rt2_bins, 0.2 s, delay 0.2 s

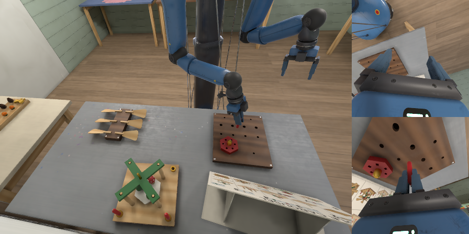R 397 4 80, 26 23 -94, -63 77 1, 13. L 310 287 233, 19 6 -98, 73 66 18, 94. Base. Camera 845 -347 721, -65 6 -76, 19 98 -8

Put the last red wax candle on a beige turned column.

0 132 89 131 129 128 111 255 128 128 128 128 128 128 0 128 128 128
